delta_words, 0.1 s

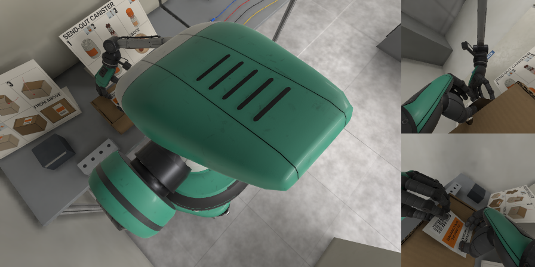R -376 834 484, 6 100 -8, -71 -1 -70, 35, tips 15 22 125, 21 73 126, 4 71 125, -13 73 122, -28 75 109. L -315 816 429, -84 24 48, 18 97 -17, 22, tips 16 -25 125, 21 -62 125, 4 -62 125, -12 -62 121, -28 -64 110. Base. Camera 1846, 2 94 33, 100 -2 0

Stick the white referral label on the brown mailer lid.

R right 2 down 6 away 1 tipright 1 open 5t500500500i500499500m500507503r500500500l500499500 L right 15 up 1 near 14 close 4t499496500i500500500m500500500r500500500l500500500 B500500500
